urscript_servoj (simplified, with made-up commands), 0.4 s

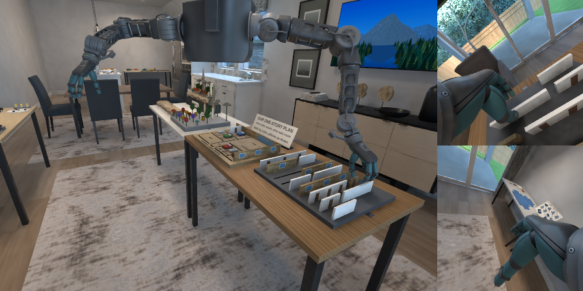R joints 78 110 -97 128 -116 39 -151, 391 -471 1207, 0 0 -100, 100 -1 0, 96, tips 15 -12 123, 21 106 124, 4 106 125, -13 107 122. L joints -21 84 -42 85 -16 -25 137, 292 673 929, 4 4 -100, -74 -67 -5, 34, tips 15 -23 124, 24 -71 126, 6 -71 125, -10 -40 66. Torso joints 618. Base. Camera 1198 328 1366, -90 -24 -37, -26 97 2
right: servoj([1.3649, 1.9230, -1.6855, 2.2299, -2.0167, 0.6876, -2.6318])
right: rq_move(0)
right: set_thumb([0.015, -0.012, 0.123])
right: set_index([0.021, 0.106, 0.124])
right: set_middle([0.004, 0.106, 0.125])
right: set_ring([-0.013, 0.107, 0.122])
left: servoj([-0.3749, 1.4680, -0.7265, 1.4804, -0.2779, -0.4316, 2.3954])
left: rq_move(166)
left: set_thumb([0.015, -0.023, 0.124])
left: set_index([0.024, -0.071, 0.126])
left: set_middle([0.006, -0.071, 0.125])
left: set_ring([-0.010, -0.040, 0.066])
set_torso([0.618])
set_base([0.000, 0.000, 0.0000])

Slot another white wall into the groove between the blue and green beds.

left: servoj([-0.3474, 1.4070, -0.7208, 1.4062, -0.2887, -0.3976, 2.3523])
left: set_thumb([0.014, -0.023, 0.124])
left: set_middle([0.006, -0.072, 0.125])
left: set_ring([-0.010, -0.040, 0.065])
set_base([0.000, 0.000, -0.0003])
